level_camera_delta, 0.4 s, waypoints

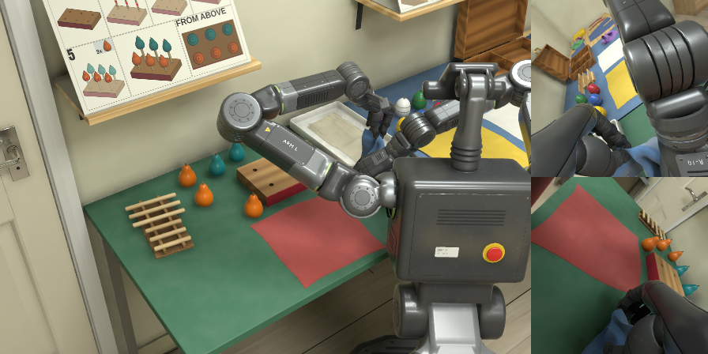R 284 1057 1260, -3 99 15, -97 1 -25, 37, tips 15 20 124, 21 72 126, 4 73 125, -13 73 121, -27 77 109. L 305 930 1352, 0 100 0, -82 0 -57, 0, tips 15 -41 124, 23 -51 126, 7 -49 125, -12 -47 121, -28 -49 110. Base. Camera 1083, 0 62 78, 100 0 0

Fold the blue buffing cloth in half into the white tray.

R500500500500500500487t500506500i500491500m500492500r500492500l500494500 Lt505461478i496524488m498512494r500500500l500500500 B500500500
